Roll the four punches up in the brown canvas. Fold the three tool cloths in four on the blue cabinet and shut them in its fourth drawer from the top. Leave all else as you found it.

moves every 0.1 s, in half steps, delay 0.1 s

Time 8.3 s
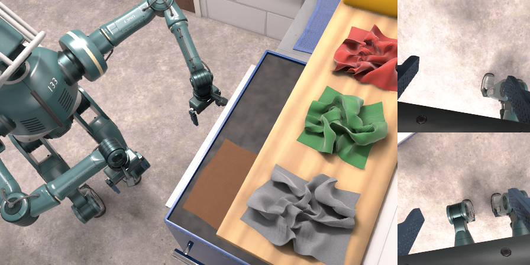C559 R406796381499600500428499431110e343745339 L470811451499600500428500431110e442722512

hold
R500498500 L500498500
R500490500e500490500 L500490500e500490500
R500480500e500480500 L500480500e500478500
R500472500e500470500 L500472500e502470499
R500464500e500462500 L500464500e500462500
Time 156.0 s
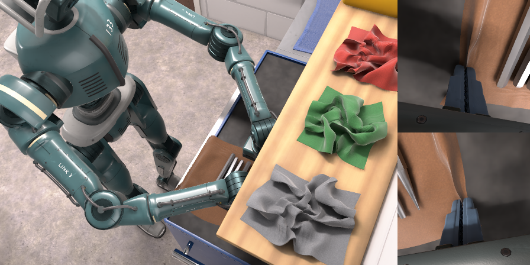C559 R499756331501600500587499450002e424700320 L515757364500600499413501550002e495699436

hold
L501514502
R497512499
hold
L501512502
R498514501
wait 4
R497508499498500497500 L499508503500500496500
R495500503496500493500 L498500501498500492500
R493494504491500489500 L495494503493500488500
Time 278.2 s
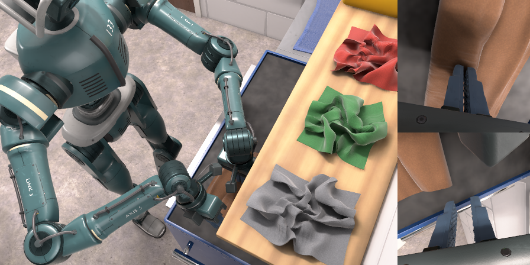C559 R486737320541588477577453456020e396696301 L499753357501600499413501550004e490704432

L491502505
L491504505
L493504504
L493502504
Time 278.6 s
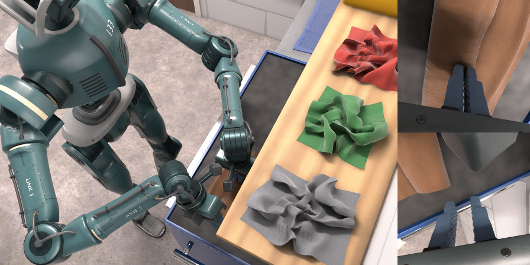C559 R486737320541588477577453456020e396696301 L497753358501600499413501550004e490705433

hold
hold
hold
L501494502
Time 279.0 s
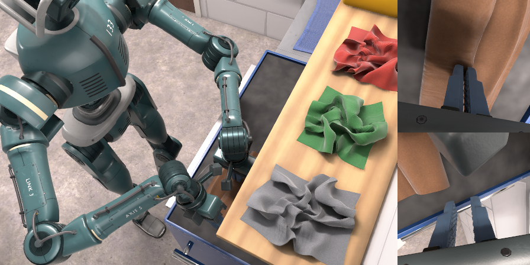C559 R486737320541588477577453456020e396696301 L496753358501600499413501550004e490706433

L503486501499500498500
L509484495496500493500
L516486491494500490500
L528490484493500488500
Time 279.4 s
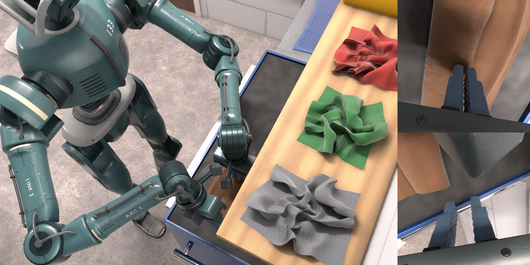C559 R486737320541588477577453456020e396696301 L497751358504600498414505550004e491704433

L538496478492500486500
L533502481494500490500
L521508488
L512510493
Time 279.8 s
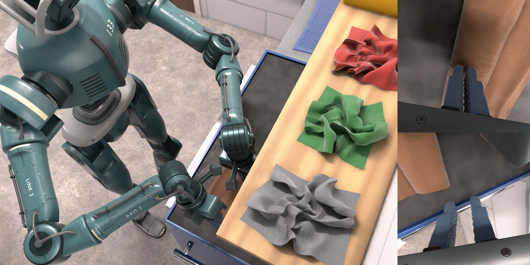C559 R486737320541588477577453456020e396696301 L505751353512599493414514549004e490703432

L505510497
L502506499
hold
hold
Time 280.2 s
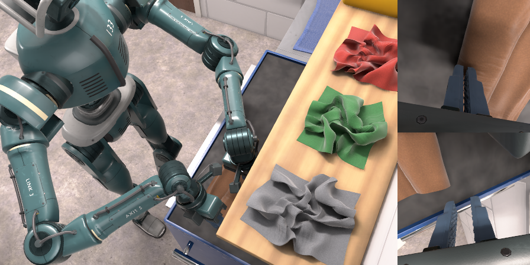C559 R486737320541588477577453456020e396696301 L505752353512599493414514550004e490703431

hold
L500502500
L500506500
L500506500
L498504501
L495504503502500503500
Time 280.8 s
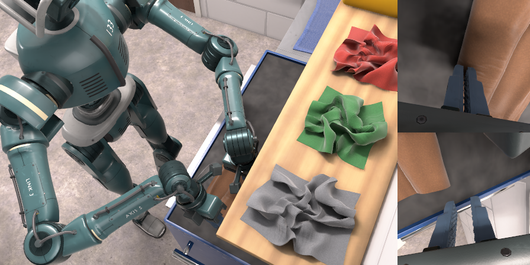C559 R486737320541588477577453456020e396696301 L505753353512599493414514550004e490704431

L493506504503500505500
L491506505503500505500
L490506506503500505500
L490506506503498505500
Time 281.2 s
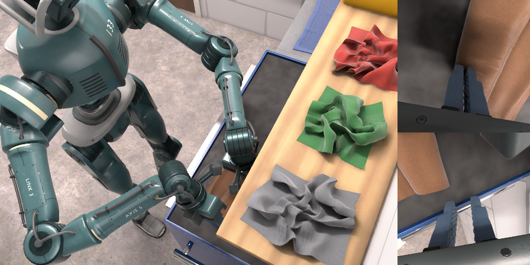C559 R486737320541588477577453456020e396696301 L504753354509599494414510550004e490704431

L490506506505498504500
L488504507505500504500
L488504507504500507500
L491506508504500507500
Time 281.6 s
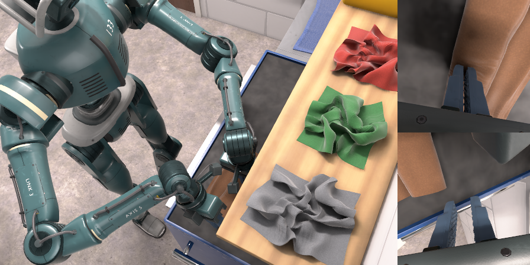C559 R486737320541588477577453456020e396696301 L501753355506600497413506550004e489704431

L492504507503500505500
L490504506503500505500
L490504506503500505500
L488504507503500505500
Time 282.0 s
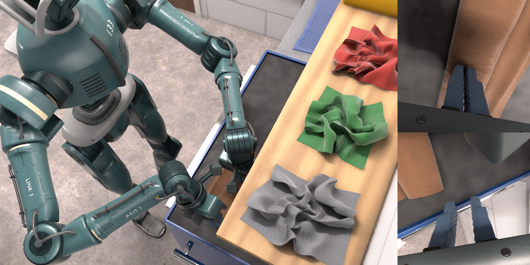C559 R486737320541588477577453456020e396696301 L499753356502600499413502550004e489705431

L489504509
L491504508
L490504506
L490504506
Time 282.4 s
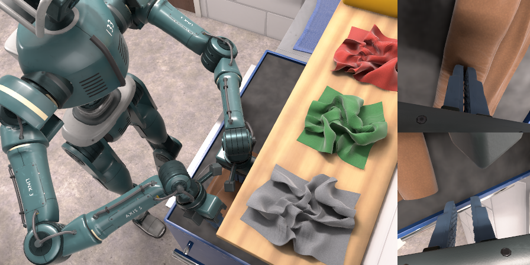C559 R486737320541588477577453456020e396696301 L497753358500600500413500550004e490706432

L491504508
L491504508
L490504506
L490504506
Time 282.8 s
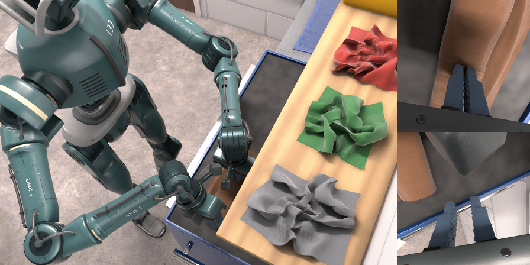C559 R486737320541588477577453456020e396696301 L495753359500600500413500550004e490707433

L491504508
L491504508
L490504506
L490504506
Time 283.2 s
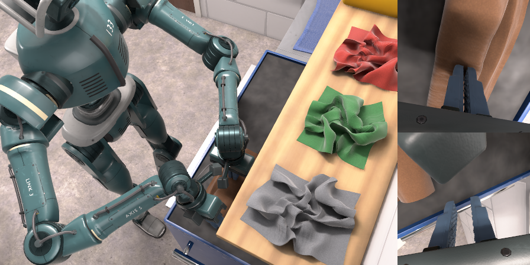C559 R486737320541588477577453456020e396696301 L493753360500600500413500550004e490708435

L491504508
L489504509
L488504507
L490504506
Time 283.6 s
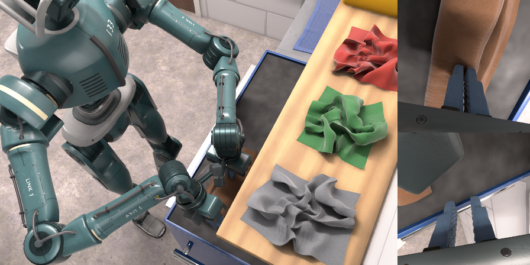C559 R486737320541588477577453456020e396696301 L491753361500600500413500550004e490709436

L491504508
L491504508
L491504505
L495504503
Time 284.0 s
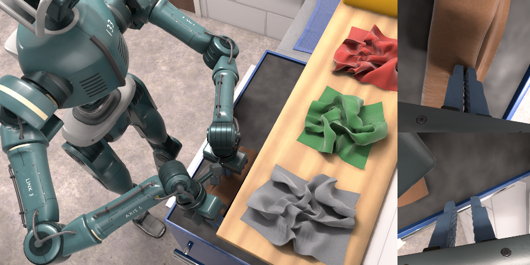C559 R486737320541588477577453456020e396696301 L489753362500600500413500550004e490710437

hold
hold
L499496503
L501490502
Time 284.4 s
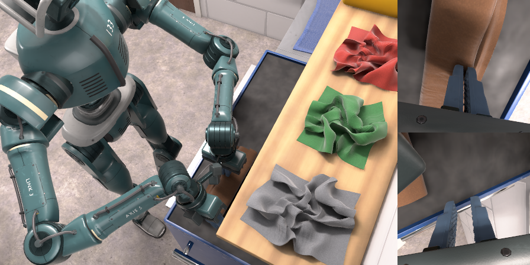C559 R486737320541588477577453456020e396696301 L488753363500600500413500550004e491710437

L503484498
L508484493
L517490490
L526494485
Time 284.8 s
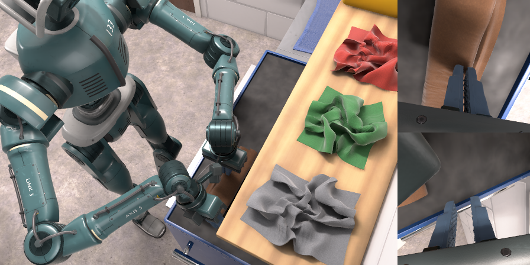C559 R486737320541588477577453456020e396696301 L490750362500600500413500550004e491707436

L529498483
L528500484
L521504488
L514508492
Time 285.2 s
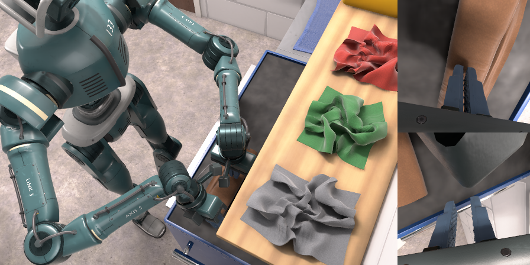C559 R486737320541588477577453456020e396696301 L496750359500600500413500550004e490705432

L507512496
L503510498
L502506499
hold
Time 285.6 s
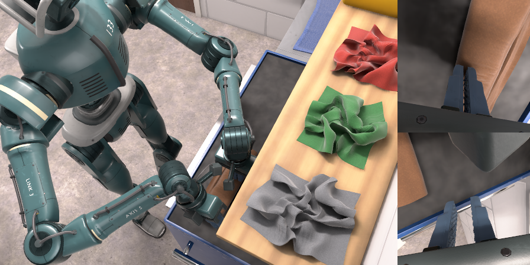C559 R486737320541588477577453456020e396696301 L497752358500600500413500550004e489705432

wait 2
L500502500
L500504500
L500506500
L500506500
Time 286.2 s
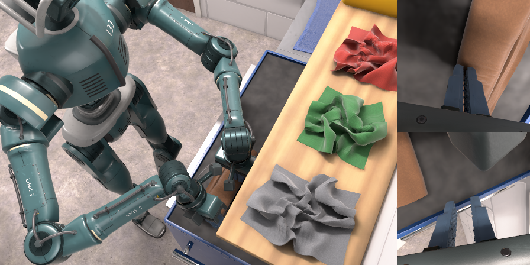C559 R486737320541588477577453456020e396696301 L497753358500600500413500550004e489706432

L497504502
L491504505500502500500
L491506508
L491504508
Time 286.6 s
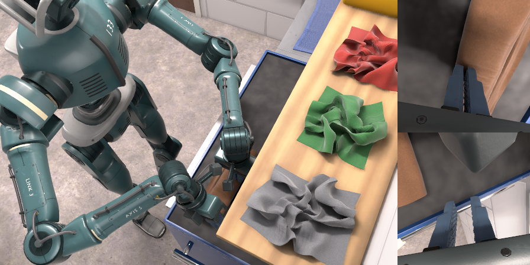C559 R486737320541588477577453456020e396696301 L496753358500600500414500550004e490706433

L488504507
L488506507
L491506508
L491506508
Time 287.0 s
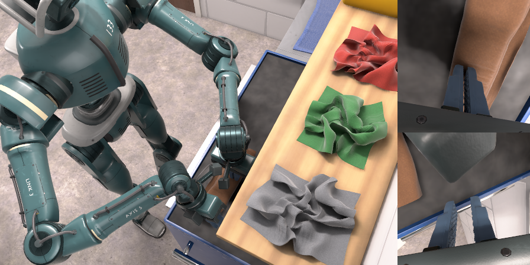C559 R486737320541588477577453456020e396696301 L494753360500600500414501550004e490707434

L490506506
L490506506
L488506507
L489504509
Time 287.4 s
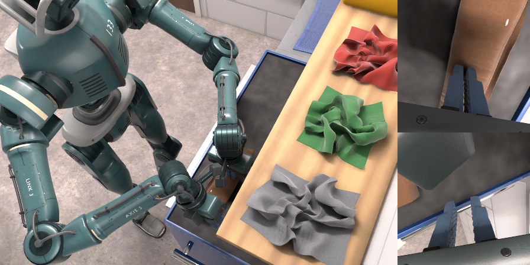C559 R486737320541588477577453456020e396696301 L492753361500600499414501550004e490708435

L489506509
L488506507
L491506508
L491506508
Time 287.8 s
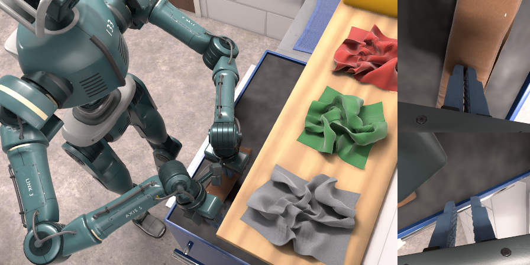C559 R486737320541588477577453456020e396696301 L490753362500600499414501550004e490709437

L490506506
L490506506
L488506507
L488506507
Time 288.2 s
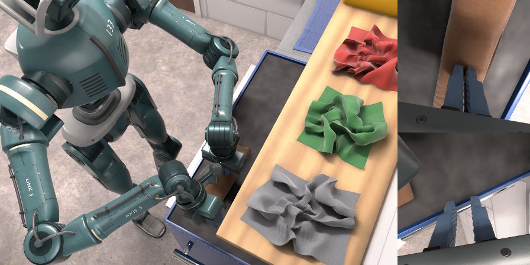C559 R486737320541588477577453456020e396696301 L488753363500600499414501550004e490710437

L489504509
L489506509
L490506506
L490506506
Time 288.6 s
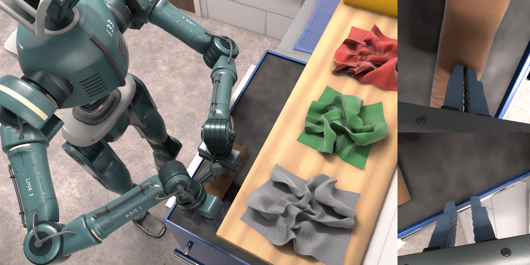C559 R486737320541588477577453456020e396696301 L486753364500600499414501550004e490711438

L489506509
L489506509
L490506506
L490506506
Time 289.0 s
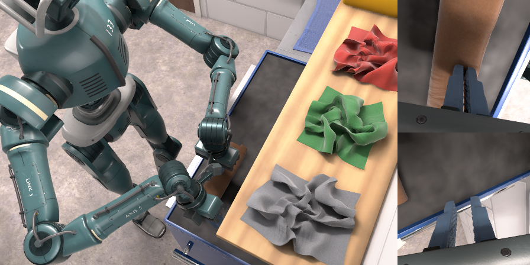C559 R486737320541588477577453456020e396696301 L483753366500600499414501550004e490712439

L489506509
L489506509
L490506506
L490506506
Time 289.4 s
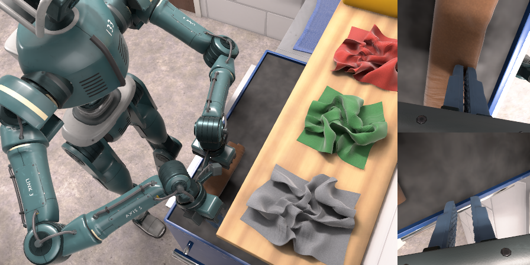C559 R486737320541588477577453456020e396696301 L481753367500600499414501550004e490713440

hold
hold
hold
hold
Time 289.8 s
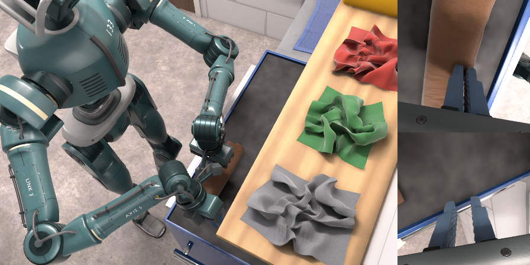C559 R486737320541588477577453456020e396696301 L480753367500600499414501550004e490713440

R500498500502504499500 L499496503502500499500
R498498501503508498503 L501484502501500497504e510482501
R495496503506512499500 L503468501497500495500e520464502
R491496505508516498504 L504458502494498494500e523460508
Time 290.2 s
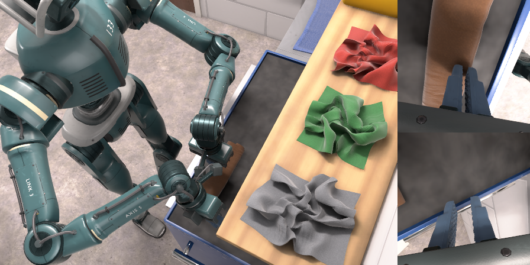C559 R486736321540589477573454450020e396696301 L481749368503600499414503550006e493709441

R491496508510520497500 L507456508494496497500e524458514
R488498507511522498508 L511454512492494502503e526462524
R486498512513524499500 L521452525490492506500e526476541
R486500515513526499508 L531452538487490510500e525486555
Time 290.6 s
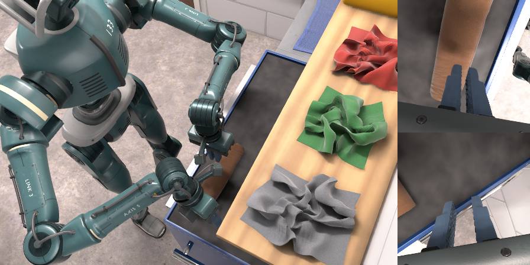C559 R483735323538590478563458435028e395697301 L483739371503600493411506546008e498702446

R486500520512528497500 L540450546488488511500
R485498522512528497503 L544448548488488511504
R485498522513528499500 L542448545488490511500
R485500525515528498503 L539448540488490511500
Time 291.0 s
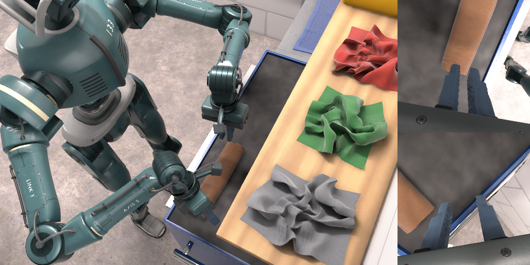C559 R480735327534592480547465419033e396699302 L493728381495598483407502538012e503699460

R486502527513528499500 L531448530489490509500e512480544
R487500526512528500503 L524448521490490506503e512464537
R491502528511528498500 L520448514490488503500e510464529
R492504535512530497503 L519448512490488503500
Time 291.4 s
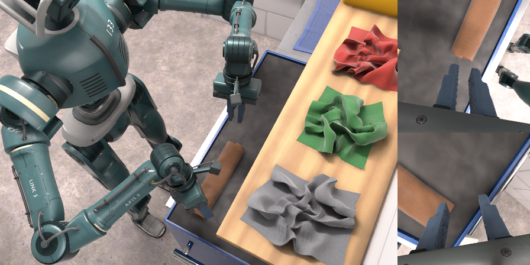C559 R477735333531593482527473408039e398701303 L499716386492596474405500530015e505693469

R493504539512530500500 L516448512492490502500
R495504540512528500503 L515446510492490502503
R496506541512528500500 L514446508490488503500
R497506546511528498500 L512446505490488503500
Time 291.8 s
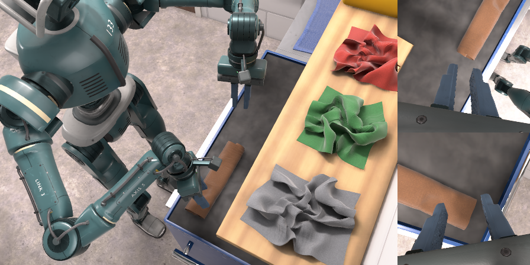C559 R475737344526595484503483402045e403704307 L502702389493594466402500520018e506689472

R498506548511528498500e527512519 L513442502491488501500
R498506548512530500505e527500514 L512438497491490501504
R500510551512530500500e530488512 L510432490492490502500
R501512557512528500503e535490517 L510424481491488501503e502452483
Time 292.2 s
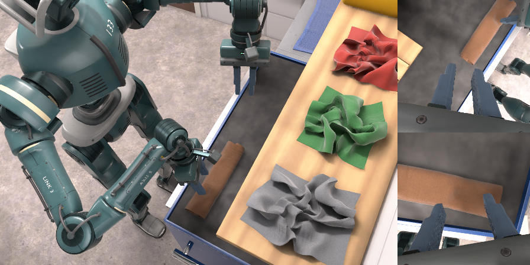C559 R475738353524596486483490402050e409705310 L505690388494591460401500513022e506683471

R502516563510528501500e540492521 L509416467489486502500e500442472
R502520563510530501503e541496527 L507414457489486502503
R504522555510530501500e533498525 L506426450491488501500
R503522542510528501500e525498520 L508444449490488499500
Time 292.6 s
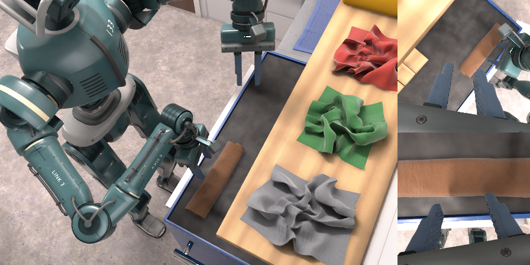C559 R475742367519597488462497408056e417704316 L507672379498588453400499503028e505671463

R503520529507520500500e514502513 L511464447
R501518518 L513480446
R501518509502504499500 L516490440
R501518506502506499500 L518494439
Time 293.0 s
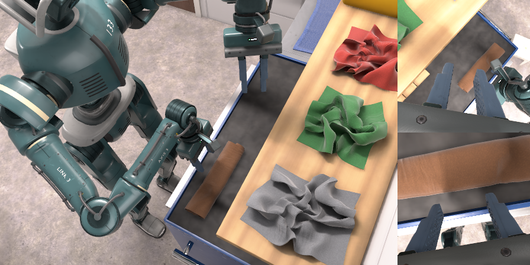C559 R476746371518598490452500412056e419705318 L509666367500587451400500500028e503665452

R502514503 L514496448
R501510502500502500500 L511498463
L506500483
L501500495
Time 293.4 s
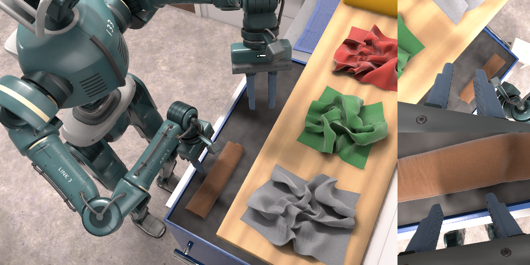C559 R476749372518598490450500413056e419706319 L512666358500587451400500500028e500662445

hold
hold
R498504501
R497510502
R497514502
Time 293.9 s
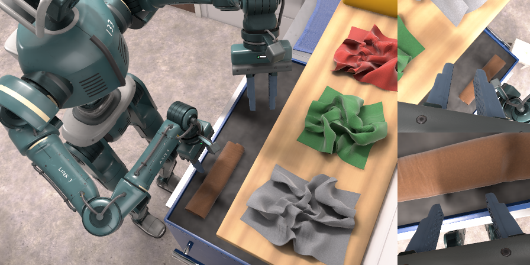C559 R476750372518598490450500413056e419707319 L512666358500587451400500500028e500662445

R497516502
R497518499
R499518498
R502514499
